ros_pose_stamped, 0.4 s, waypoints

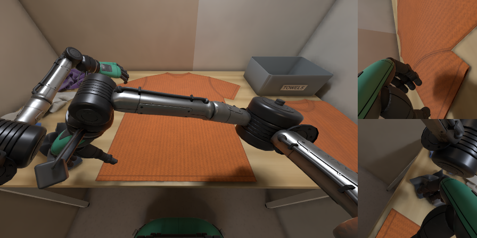R 317 231 93, 0 1 -100, -2 100 1, 96, tips 15 -9 124, 21 102 125, 4 103 125, -12 104 122, -28 103 103. L 767 320 60, 55 16 -82, -27 96 1, 40, tips 15 -19 124, 21 -74 125, 4 -74 125, -12 -75 122, -27 -77 109. Base. Head 0 34. Camera 187 0 402, 67 0 -74, 0 -100 0
right_pose: {position: {x: 0.3171, y: 0.2314, z: 0.0932}, orientation: {x: -0.010, y: 1.000, z: 0.003, w: 0.001}}
right_gripper: {position: 0.0960}
right_thumb: {thumb_x: 0.0151, thumb_y: -0.0093, thumb_z: 0.1238}
right_index: {index_x: 0.0210, index_y: 0.1025, index_z: 0.1252}
right_middle: {middle_x: 0.0040, middle_y: 0.1035, middle_z: 0.1253}
right_ring: {ring_x: -0.0125, ring_y: 0.1036, ring_z: 0.1217}
right_little: {little_x: -0.0282, little_y: 0.1027, little_z: 0.1032}
left_pose: {position: {x: 0.7665, y: 0.3196, z: 0.0605}, orientation: {x: -0.128, y: 0.945, z: 0.045, w: 0.298}}
left_gripper: {position: 0.0399}
left_thumb: {thumb_x: 0.0148, thumb_y: -0.0194, thumb_z: 0.1242}
left_index: {index_x: 0.0209, index_y: -0.0744, index_z: 0.1252}
left_middle: {middle_x: 0.0042, middle_y: -0.0742, middle_z: 0.1249}
left_ring: {ring_x: -0.0124, ring_y: -0.0750, ring_z: 0.1217}
left_little: {little_x: -0.0272, little_y: -0.0772, little_z: 0.1093}
base: {forward: 0.0000, left: 0.0000, turn_left: 0.000}
head: {pan: -0.002, tilt: 0.602}

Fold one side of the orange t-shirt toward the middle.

right_pose: {position: {x: 0.3157, y: 0.2320, z: 0.0796}, orientation: {x: -0.010, y: 1.000, z: 0.003, w: 0.001}}
right_gripper: {position: 0.0601}
right_thumb: {thumb_x: 0.0152, thumb_y: 0.0110, thumb_z: 0.1243}
right_index: {index_x: 0.0210, index_y: 0.0827, index_z: 0.1255}
right_middle: {middle_x: 0.0040, middle_y: 0.0828, middle_z: 0.1253}
right_ring: {ring_x: -0.0125, ring_y: 0.0829, ring_z: 0.1217}
right_little: {little_x: -0.0280, little_y: 0.0888, little_z: 0.1092}
left_pose: {position: {x: 0.7651, y: 0.3200, z: 0.0530}, orientation: {x: -0.126, y: 0.945, z: 0.037, w: 0.299}}
left_gripper: {position: 0.0400}
left_thumb: {thumb_x: 0.0148, thumb_y: -0.0191, thumb_z: 0.1243}
left_index: {index_x: 0.0209, index_y: -0.0745, index_z: 0.1251}
left_middle: {middle_x: 0.0041, middle_y: -0.0740, middle_z: 0.1248}
left_ring: {ring_x: -0.0124, ring_y: -0.0749, ring_z: 0.1217}
left_little: {little_x: -0.0272, little_y: -0.0771, little_z: 0.1093}
base: {forward: 0.0001, left: -0.0002, turn_left: 0.000}
